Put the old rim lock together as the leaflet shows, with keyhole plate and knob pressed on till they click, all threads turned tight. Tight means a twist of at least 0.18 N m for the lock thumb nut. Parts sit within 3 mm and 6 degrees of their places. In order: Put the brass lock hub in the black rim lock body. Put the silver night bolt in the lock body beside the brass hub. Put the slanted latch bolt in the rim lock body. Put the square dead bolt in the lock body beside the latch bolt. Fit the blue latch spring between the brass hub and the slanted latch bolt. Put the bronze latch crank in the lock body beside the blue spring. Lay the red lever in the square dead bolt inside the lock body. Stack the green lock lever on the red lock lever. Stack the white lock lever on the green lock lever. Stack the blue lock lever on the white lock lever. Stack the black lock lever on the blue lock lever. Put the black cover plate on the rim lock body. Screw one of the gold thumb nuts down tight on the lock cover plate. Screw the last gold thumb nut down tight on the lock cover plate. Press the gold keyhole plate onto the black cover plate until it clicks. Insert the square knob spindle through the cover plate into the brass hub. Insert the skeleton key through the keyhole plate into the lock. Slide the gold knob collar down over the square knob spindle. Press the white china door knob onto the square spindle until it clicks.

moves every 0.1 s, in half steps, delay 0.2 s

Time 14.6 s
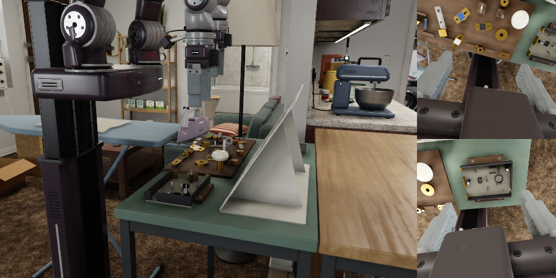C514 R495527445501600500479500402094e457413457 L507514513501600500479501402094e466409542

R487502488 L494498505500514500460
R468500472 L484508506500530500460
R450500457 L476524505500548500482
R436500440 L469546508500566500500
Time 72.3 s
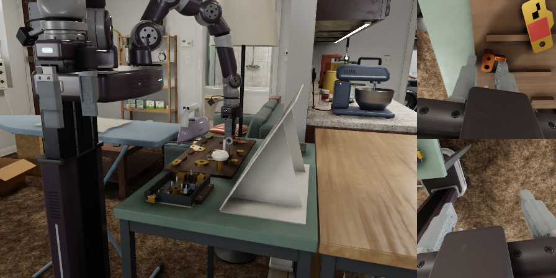C514 R441527388501600500479500402094e432415429 L524582586500600500452500412029e499462577

hold
hold
L499502502
L499496502
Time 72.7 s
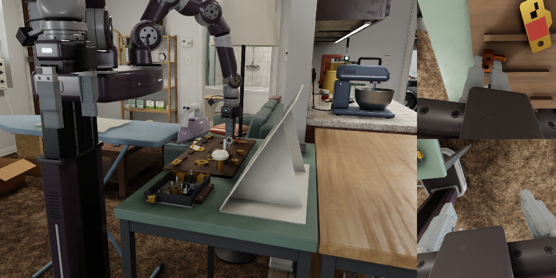C514 R441527388501600500479500402094e432415429 L524582586500600500452500412014e499462577

L499484502
L498460499
L495440494
L492434479
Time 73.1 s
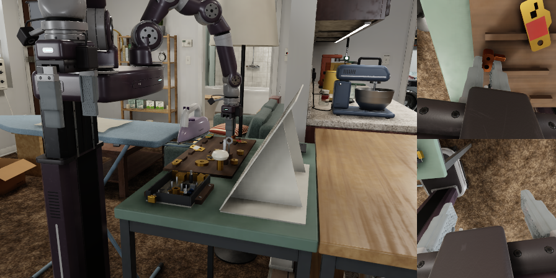C514 R441527389501600500479500402094e432415429 L524580586500600500452500412014e498460577

L485442458500498500500
L476462431
L471482406499496502500
L464496388499494502500
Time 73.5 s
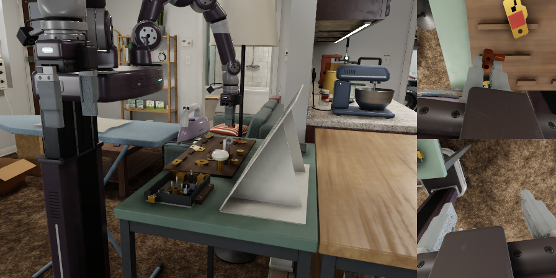C514 R441527389501600500479500402094e432415429 L522567582501600500452501412014e493449572

L463502377498494501500
L458502371498496501500
L458502371498496501500
Re499498502 L458502371496494501500e468496422
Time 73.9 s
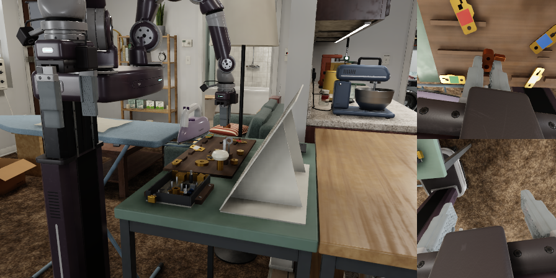C514 R441527388501600500479500402094e432415429 L516565559500600501456501410014e490444558

L458502371496494501500
L458502371496494501500
L460502372
L460502372498496501500
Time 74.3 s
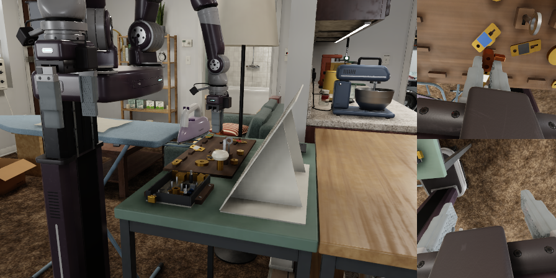C514 R441527388501600500479500402094e432415429 L508565532501600502459502409014e484444540

L458502371498494501500
L458502371496494501500
L458502369495494503500
L458502369497494503500
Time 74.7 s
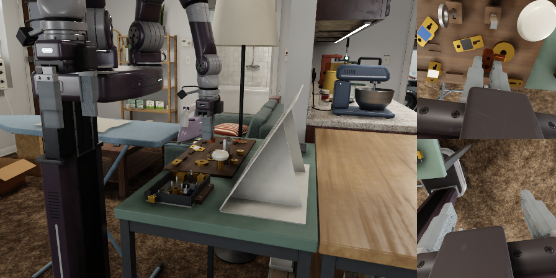C514 R441527388501600500479500402094e432415429 L500565504501600502463502407014e478446524

L458504371498494501500
L459514374
L462526379496496501500
L466542394496496501500
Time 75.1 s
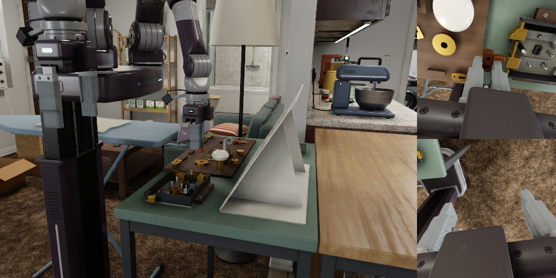C514 R441527388501600500479500402094e432415429 L492565477500600501467501406014e472451509

L472550415496496501500
L481542444
L488528469
L494514486
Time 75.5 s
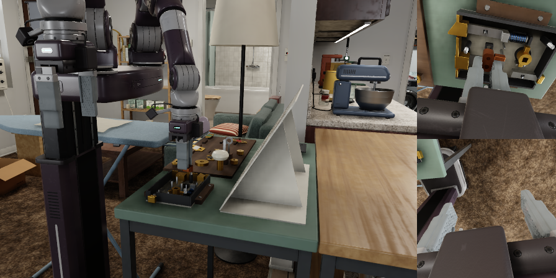C514 R441527388501600500479500402094e432415429 L486573455500600501469501405014e468464497

hold
hold
hold
L499504502
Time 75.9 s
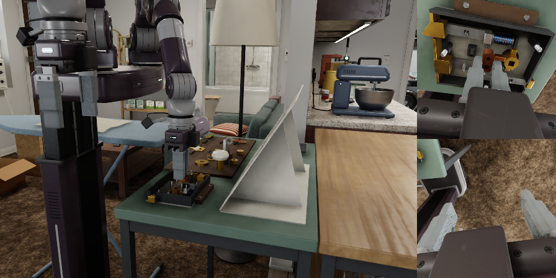C514 R441527388501600500479500402094e432415430 L484576450500600499470499405014e467469494

L499506504
L499508504
L499510502
L499512502
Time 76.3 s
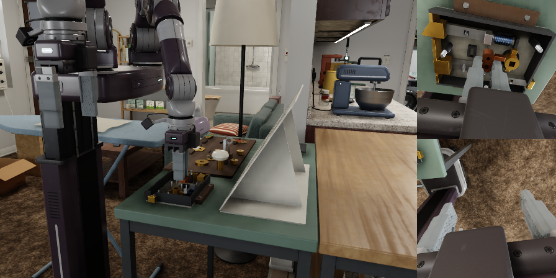C514 R441527388501600500479500402094e432415429 L484577450500600499470499405014e467469494

L499512502
L499512502
L499512502
L499512502
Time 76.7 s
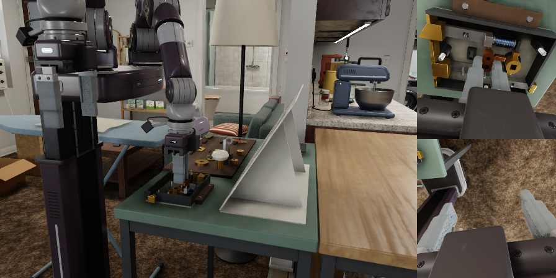C514 R441527388501600500479500402094e432415429 L484579450500600499470499405014e467471494

L499512502
L499512502
L499512502
L499510502
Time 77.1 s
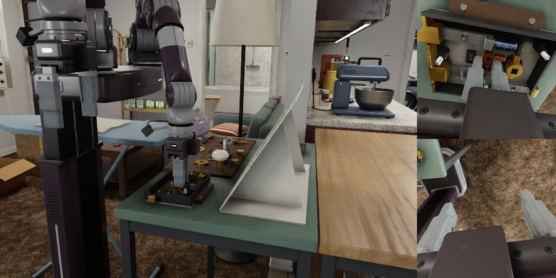C514 R441527388501600500479500402094e432415429 L484582450500600499470499405014e467473493

hold
hold
hold
L498502501500500500518
hold
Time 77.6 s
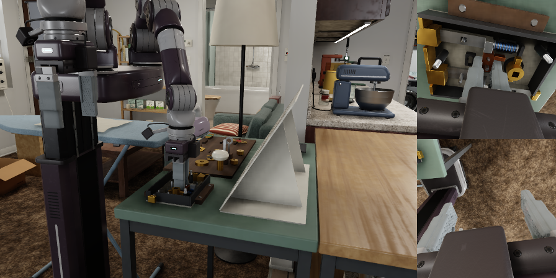C514 R441527388501600500479500402094e432415429 L484583450500600499470499405014e467474493

hold
L499500502
L499496502
L499490502
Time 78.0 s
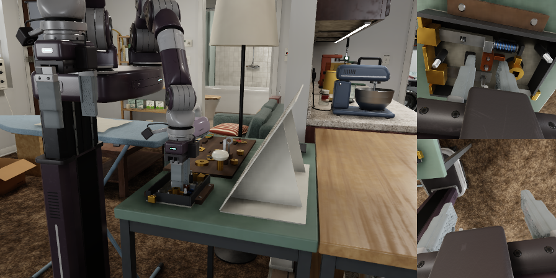C514 R441527388501600500479500402094e432415429 L484583450500600499470499405032e467474493

L500474506
L505452512500498500500
L511434528500496500500
L519424549500496500500e504422543
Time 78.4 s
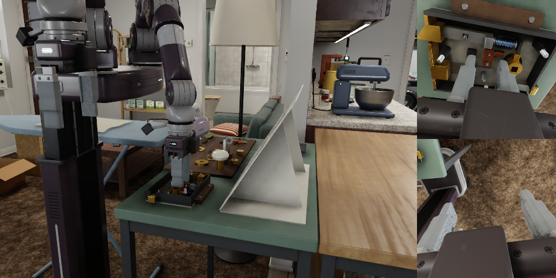C514 R441527388501600500479500402094e432415429 L484579451500600499470499405032e467472494

L531428573500494500500e508424559
Re501498498 L541446595502490501500e517430563
L547468611502488501500
L549486618502488501500
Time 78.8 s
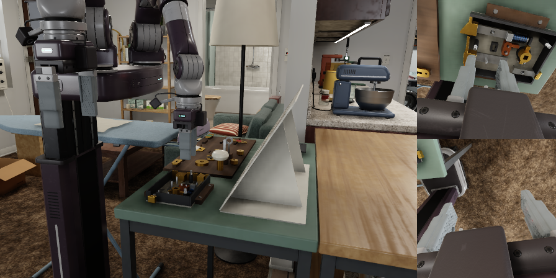C514 R441527388501600500479500402094e432414429 L489564462500600498474498403032e468456502

L551496619502488499500
L553502621504490499500
L553502621504490501500
L553504621502488501500
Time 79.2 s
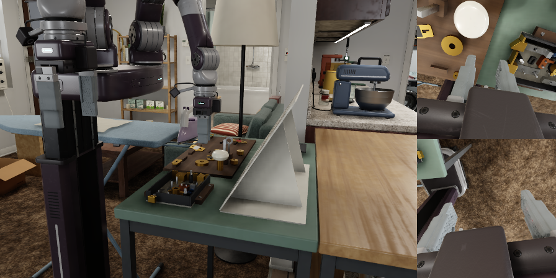C514 R441527388501600500479500402094e432415429 L500560486500600498482498402032e474447516

L553504621502488499500
L551502621502488499500
L551502621502488499500
L553502621502488499500
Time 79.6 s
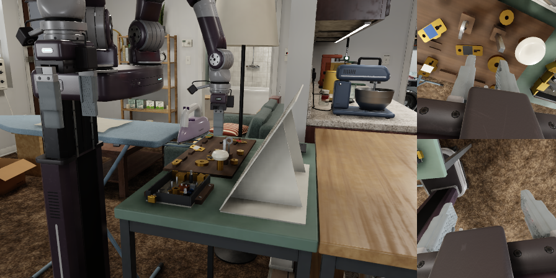C514 R441527388501600500479500402094e432415429 L511561511500600499490499401032e482444529

L553506621502488499500
L550508623502488499500
L551518621504488499500
L552534617504488499500
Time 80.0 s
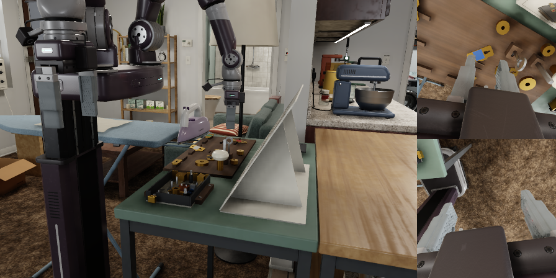C514 R441527388501600500479500402094e432415429 L522561537500600498499498400032e489443544

Re499496504 L544548606502490499500e533546559
L537556590502492499500
L527550566502494499500
L516536540
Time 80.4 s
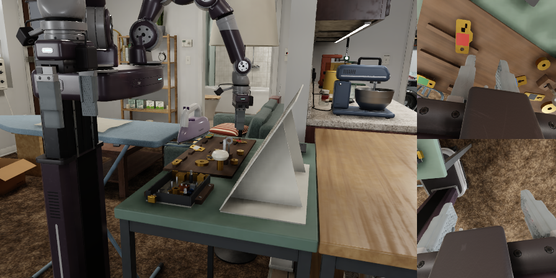C514 R441527389501600500479500402094e432415429 L531568560499600499507499400032e497450558

L507520521
L502508509
hold
hold
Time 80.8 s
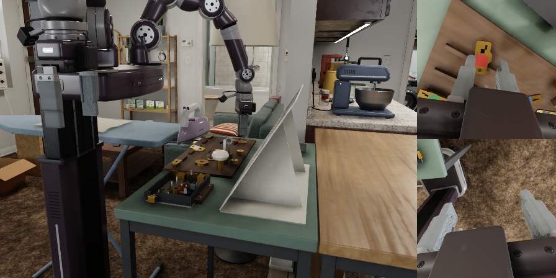C514 R441527389501600500479500402094e432415429 L534574567499600499509499400032e501457563

hold
L499502502501498502511
L498502501502498507500
L497504503504500514500
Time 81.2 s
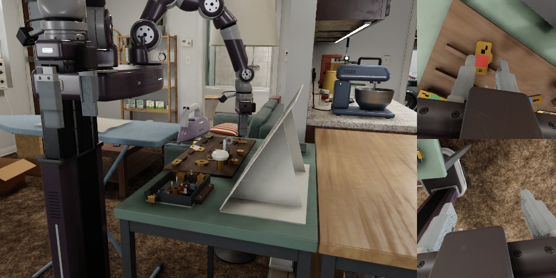C514 R441527388501600500479500402094e432415429 L534574567500600500509500400032e501457563

L496510505507500519500
L494520505507500521500
L494528505505500518500
L497532503505500512500
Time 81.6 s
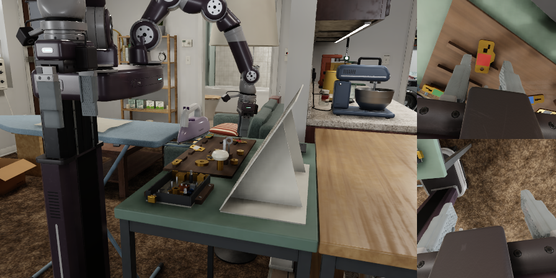C514 R441527388501600500479500402094e432415429 L534576568489599504509505401043e504460562

L499530502
L498524501
L498514501
L498506501
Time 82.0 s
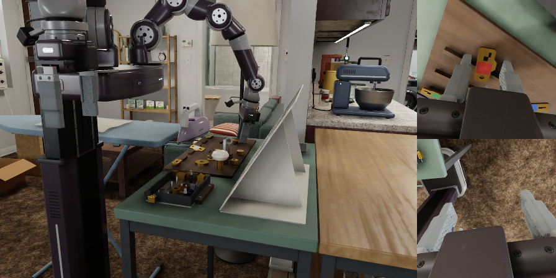C514 R441527388501600500479500402094e432415429 L534582568481598506509508401043e508467561

hold
hold
hold
L499502502500500500460
L499502502500500500460
